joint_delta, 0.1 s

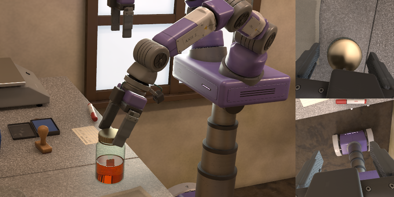R joints -33 40 -1 74 -16 77 38, 469 45 305, 0 0 -100, 0 -100 0, 94. L joints 31 51 11 57 -21 41 -19, 640 441 132, 44 0 -90, 0 -100 0, 94. Torso joints 298. Camera 1051 1518 650, -40 -85 -34, -91 41 6

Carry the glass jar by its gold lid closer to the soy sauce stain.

R500499500501500500500500 L501475500526502499503500
